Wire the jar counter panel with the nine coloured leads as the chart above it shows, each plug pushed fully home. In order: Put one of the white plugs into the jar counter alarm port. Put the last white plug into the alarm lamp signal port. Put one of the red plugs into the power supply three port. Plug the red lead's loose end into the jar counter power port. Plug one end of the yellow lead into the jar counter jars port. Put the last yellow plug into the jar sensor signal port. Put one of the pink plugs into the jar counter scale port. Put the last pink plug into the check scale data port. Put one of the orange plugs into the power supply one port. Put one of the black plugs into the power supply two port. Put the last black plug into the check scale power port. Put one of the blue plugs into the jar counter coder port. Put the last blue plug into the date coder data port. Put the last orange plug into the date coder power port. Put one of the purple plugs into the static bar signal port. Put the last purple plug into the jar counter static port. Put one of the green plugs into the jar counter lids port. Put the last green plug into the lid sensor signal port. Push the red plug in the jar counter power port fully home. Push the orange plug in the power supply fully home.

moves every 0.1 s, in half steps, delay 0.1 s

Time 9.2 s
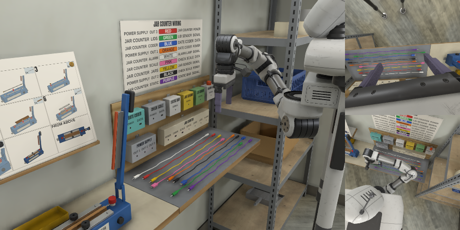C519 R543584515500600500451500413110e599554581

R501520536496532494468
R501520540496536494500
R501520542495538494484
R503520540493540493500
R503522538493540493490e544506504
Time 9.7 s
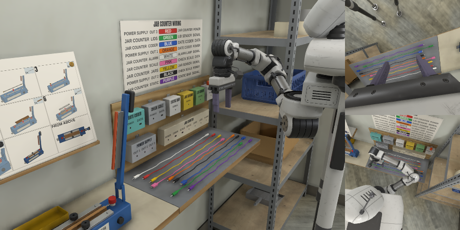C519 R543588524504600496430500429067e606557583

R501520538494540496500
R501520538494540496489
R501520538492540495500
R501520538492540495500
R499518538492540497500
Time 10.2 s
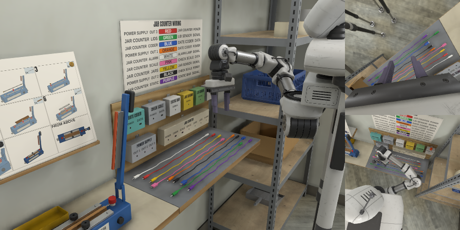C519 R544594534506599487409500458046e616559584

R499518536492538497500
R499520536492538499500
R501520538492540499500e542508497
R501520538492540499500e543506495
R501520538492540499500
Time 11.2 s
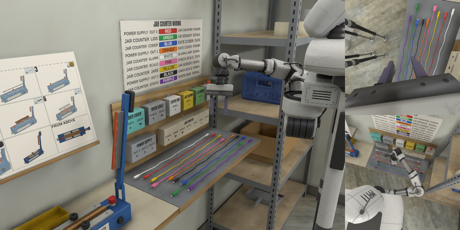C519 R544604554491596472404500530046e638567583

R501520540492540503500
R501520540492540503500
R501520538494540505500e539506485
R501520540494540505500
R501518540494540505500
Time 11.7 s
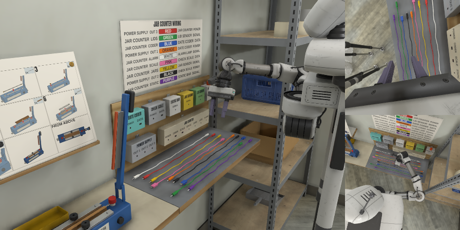C519 R544609564477593471421500561046e648569580

R501520540494540505500
R499520540495540508500
R501520540495540508500
R501520540495540508500
R501520542495540508500
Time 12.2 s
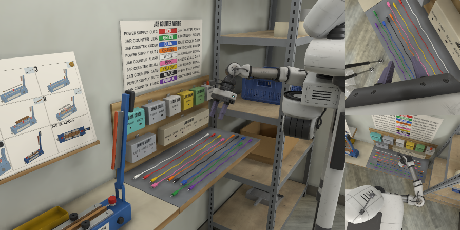C519 R544614574464590475444500583046e655572577

R501522542497540508500
R503520542497540508500
R503522540497538508500
R501520542499538508500
R501522542499540508500
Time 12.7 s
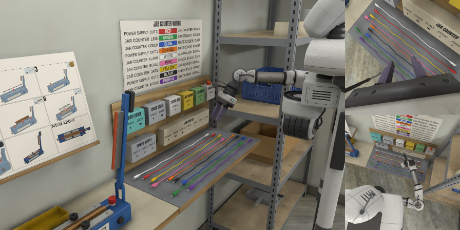C519 R545619584451586488476500597046e662573573

R503520542499540510500
R503522540499540510500
R503522542501540508500
R503524542501540508500
R503524542503540508500
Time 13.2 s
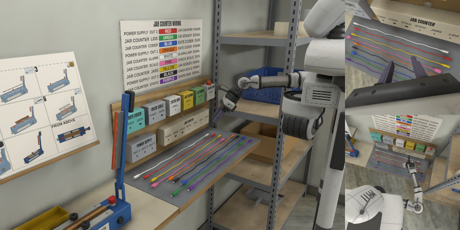C519 R545625595443582506511500599046e666571569

R503524540503540508500
R503524540503540508500e496496502
R503524540503540508500e495520510
R503526540503540508500e493524513
R503526540505540506500e491520515
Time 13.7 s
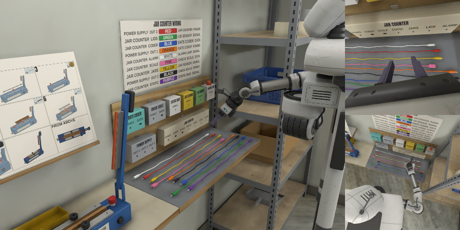C519 R546632607443577530547500588046e665570569

R501526540505542506500
R501526540505542506500
R501528540507540507500
R503530538507540507500
R503530538508540505500
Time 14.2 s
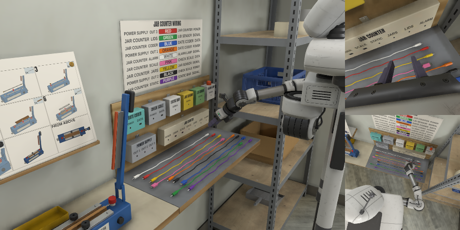C519 R547639617454571552575500566046e661580575

R501530538508540505500e464542529
R501534538508540505500e451524530
R499534536508540503500
R499534534508538503500
R500536530508536503500
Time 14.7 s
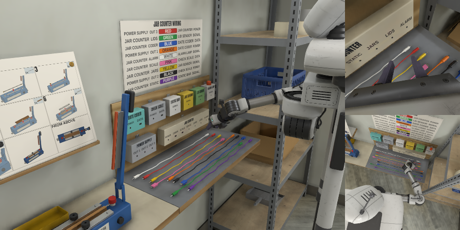C519 R547646625470566569592500540046e652586581

R500528526506528500500
R499520516504518500500
R499510508502510500500
hold
hold
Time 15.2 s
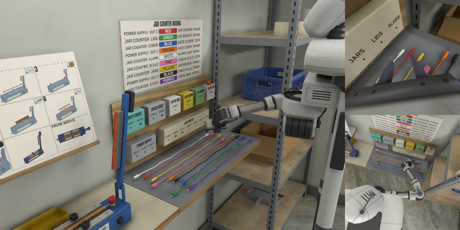C519 R547652631485563576598500519046e643594586

R500500500
R500500500500500500488
hold
hold
hold
R500502502
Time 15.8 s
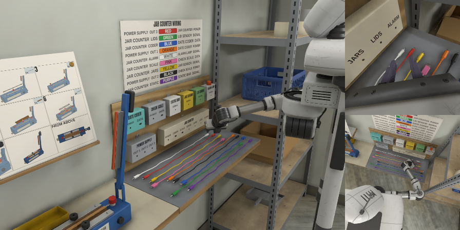C519 R547652631485563576598500519034e643594586

R495508518496498500500
R489516535492496497500
R484522551490496497500
R481528557488494497500
R484530553490496499500
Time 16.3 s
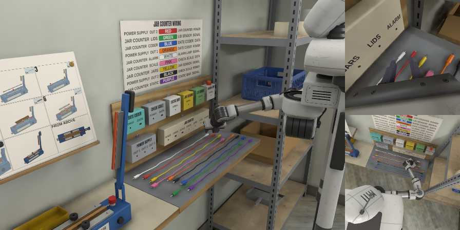C519 R544656639485567572598500521034e640596587

R487530541492496499500e479506506
R492528523
R497524512
R500516504
hold
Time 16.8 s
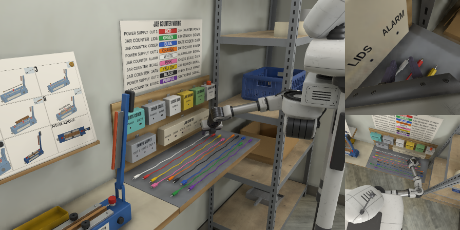C519 R542663646484571569597500523034e637598588

hold
R500498498500500500466
hold
hold
hold
R500504500
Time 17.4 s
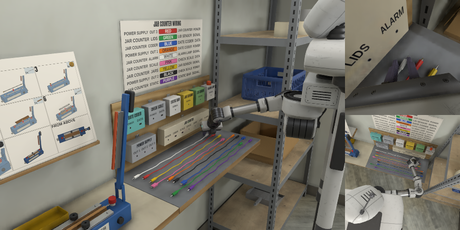C519 R542663646483571569597500523012e637598588

hold
hold
hold
R502496494504496500500
R505482488510490501500
R509466483518482501500
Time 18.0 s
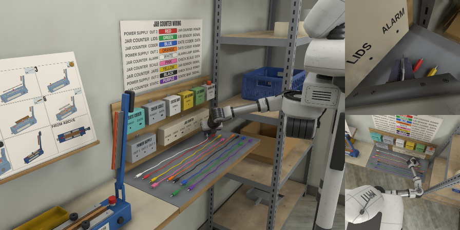C519 R542661645481568570597500526011e639597587

R514456479522478504500
R520454480526474504500
R523456486526474506500
R521470492520480506500e554492474
R514482497514486505500
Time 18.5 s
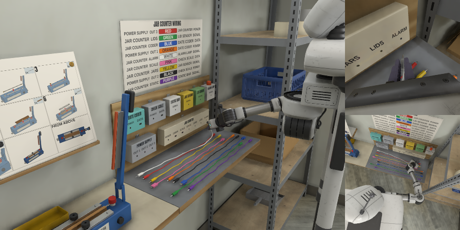C519 R547651641465554577590496543011e651595582

R506490498510488503500
R498494494506488502500e538586473
R498492494508488503500e542668451
R512486503510490505500e532712426
R519480512515488507500e514704407
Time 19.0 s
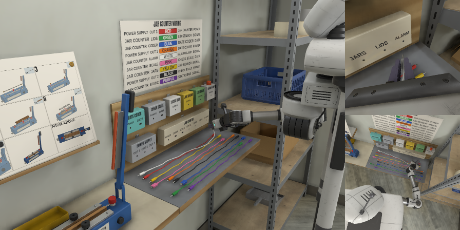C519 R548649640456547577585494552011e660610575

R521478516519482510500e511644415
R517480515523478510500e517574437
R513482517523474512500e524534454
R505488516523472514500e517528461
R501490518523472516500e513522469
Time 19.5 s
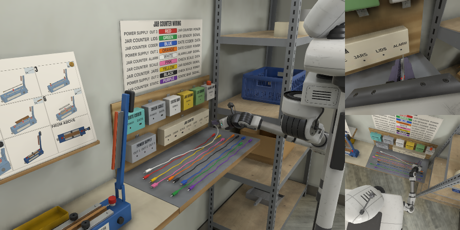C519 R552644644439530574575491565011e665640557

R497494516523472516500e509508483
R497498514521474516500e510490497
R495500510515478513500e511478507
R496500506511484511500
R498500502507490507500
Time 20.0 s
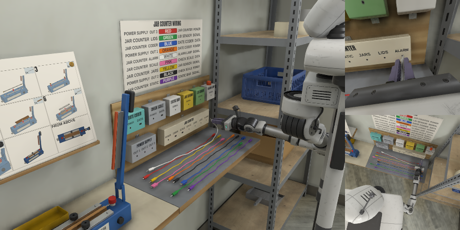C519 R551643647422509562561487578011e668641554

hold
R500500500
hold
hold
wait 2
Re502494504
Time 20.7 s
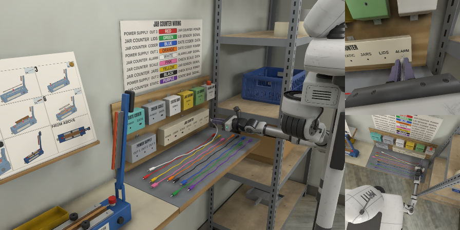C519 R551643647420506560558486580011e669638555

hold
Re504486506
hold
hold
hold
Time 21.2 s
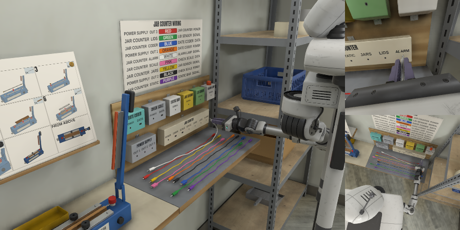C519 R551643647420506560558486580011e669636556

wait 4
Re496512496
hold
R500500500498500500500e494514496
R498498500494500496500e500494504
R498498500489498489500e507470517
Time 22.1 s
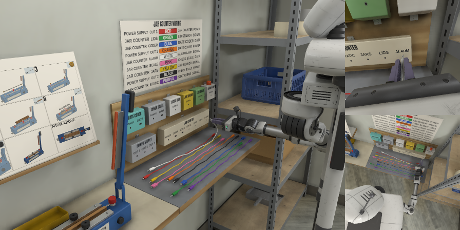C519 R551643647420507560558486580011e669638556

R498498502483498483500e512438531
R498500502480498478500
R498500502476498476500
R498500502474496474500
R498500502474496474500
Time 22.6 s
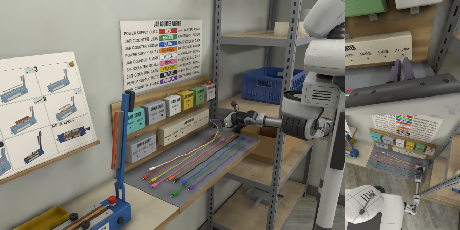C519 R550643647422527556556490583011e671623563

R498498502474496472500
R498500500474494472500
R498498502476494472500
R498498502478496474500
R498498500482496478500
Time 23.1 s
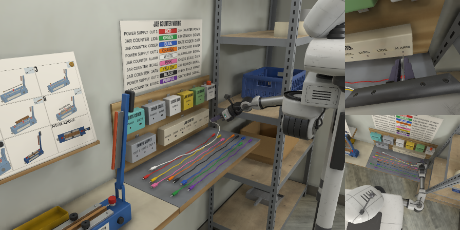C519 R550643648429556544550496586011e664587574

R498498500485496485500
R498500500491496489500
R500500500
R500500500498500498500
hold
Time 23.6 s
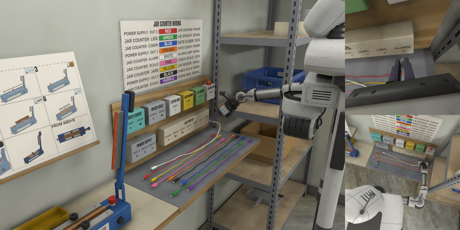C519 R550642648436569535548500588011e659582577

hold
hold
hold
hold
R494502505500500500504
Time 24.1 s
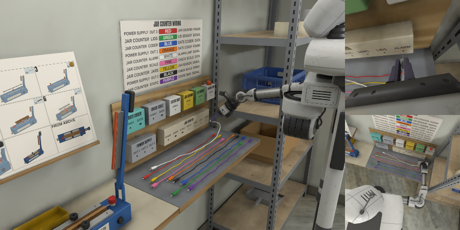C519 R550642648437569534548500588011e659582577

R487504511500498500500
R485504511
R487502509
R489498509
R491500507
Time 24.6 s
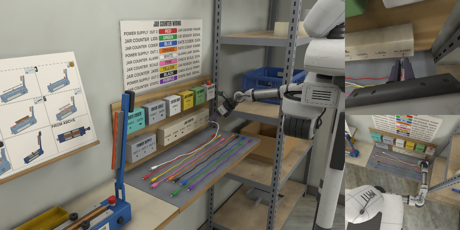C519 R547643650436569534547500588011e656584579

hold
hold
hold
R494500504
R492500505
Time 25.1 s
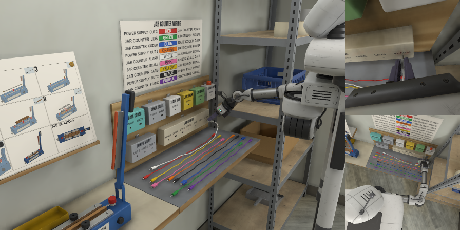C519 R546643651437569534547500588011e655584579

R487500507
R485500509
R483498509
R483500511
R487504507500500500504
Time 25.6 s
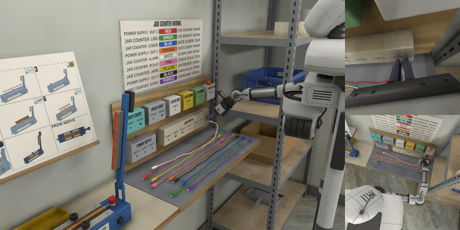C519 R544642653436569534547500588004e653584580

R492508503500500500504
hold
hold
R490510501500498500490
hold
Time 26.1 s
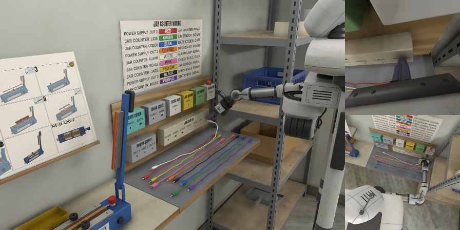C519 R544642653436569534548500588000e653584581

hold
R498502502500500500500
hold
hold
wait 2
R504498494500504500510
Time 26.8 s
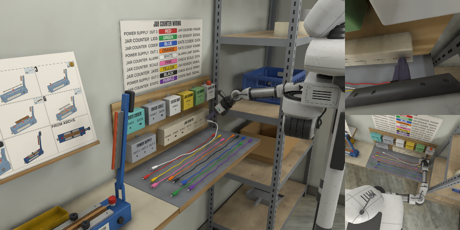C519 R544642653437569535548500588000e653584580

R515492487498510498516
R526488480498514498500
R528484476498516498521
R526488478498516498500
R519488484500512498500
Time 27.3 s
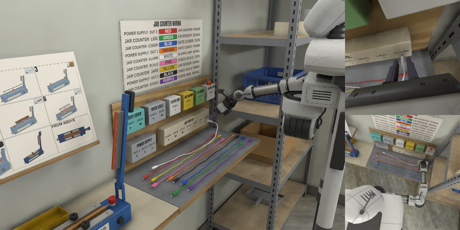C519 R550639649442570541558500582021e656573576

hold
R504498496500502500500
R500502500
hold
R498502502
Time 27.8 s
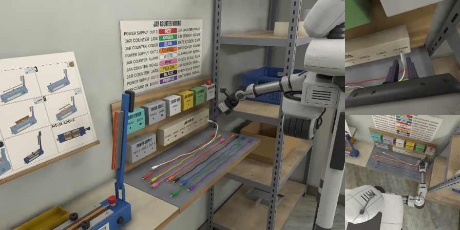C519 R551638648443570543560500580021e657571575

R493510507
R485520513
R479526514
R479526514
R485522513
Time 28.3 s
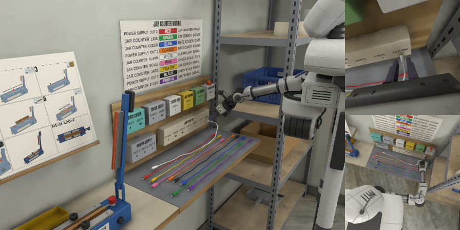C519 R547643650443571542560500580021e653574578

R489516509
R494508505
hold
hold
R500500500500500500479
hold
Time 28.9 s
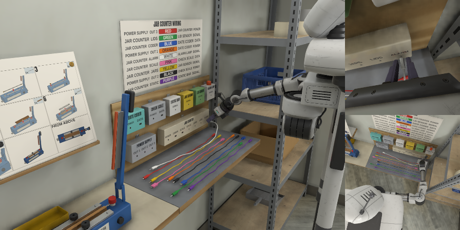C519 R546645652443570543560500580021e651576580

hold
hold
hold
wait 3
R496500504
R491500507
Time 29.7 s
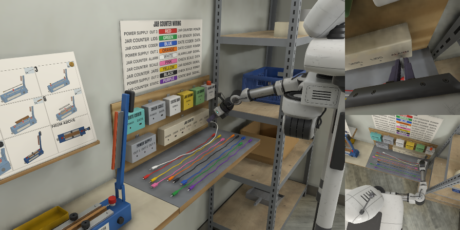C519 R546645652443571542560500580011e651576580

R487500511
R485500513
R485500513
R483500515
hold
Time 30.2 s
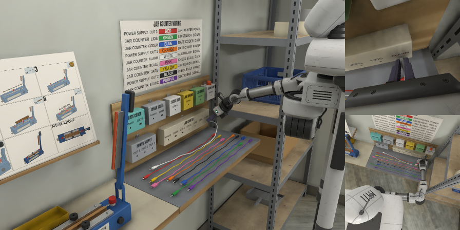C519 R545645652444572541560500580011e650576580

hold
R496500506
R498500504
R500500502
hold
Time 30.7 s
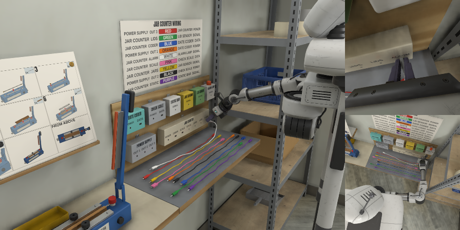C519 R544645653444571542560500580011e650576581

hold
R498500502500500500510
hold
hold
hold
hold
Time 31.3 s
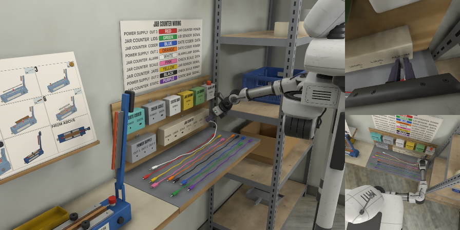C519 R544645653444571542560500580021e649576581

hold
R502496498
R511484493
R518470481
R519454459500498500500
R513450437500494500513
